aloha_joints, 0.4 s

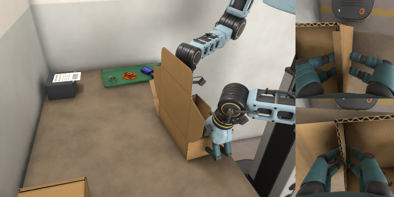R joints 4 11 -35 93 8 -84 -58, 390 -101 28, 11 0 -99, -5 100 0, 0, tips 19 -6 131, 19 7 131, -19 7 130, -19 -6 130. L joints 6 29 -42 97 37 -71 -46, 360 112 22, 3 -26 -96, -9 96 -26, 16, tips 19 15 107, 19 -17 108, -19 -16 110, -19 15 106. Torso joints 818. Base. Camera 666 579 554, -19 -81 -55, -97 23 -1
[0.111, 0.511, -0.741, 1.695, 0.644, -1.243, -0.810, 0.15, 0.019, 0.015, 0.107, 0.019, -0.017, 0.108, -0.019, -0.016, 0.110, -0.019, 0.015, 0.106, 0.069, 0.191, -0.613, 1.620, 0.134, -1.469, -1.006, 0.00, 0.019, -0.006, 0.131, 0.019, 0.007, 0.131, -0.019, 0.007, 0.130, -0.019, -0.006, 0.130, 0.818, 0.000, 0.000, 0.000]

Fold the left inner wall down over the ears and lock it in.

[0.107, 0.512, -0.736, 1.696, 0.653, -1.234, -0.813, 0.00, 0.019, 0.009, 0.102, 0.019, -0.010, 0.103, -0.019, 0.002, 0.094, -0.019, 0.003, 0.099, 0.069, 0.191, -0.613, 1.611, 0.135, -1.465, -1.006, 0.00, 0.018, 0.006, 0.125, 0.018, -0.014, 0.119, -0.020, -0.009, 0.123, -0.020, 0.011, 0.121, 0.818, 0.000, 0.000, 0.000]
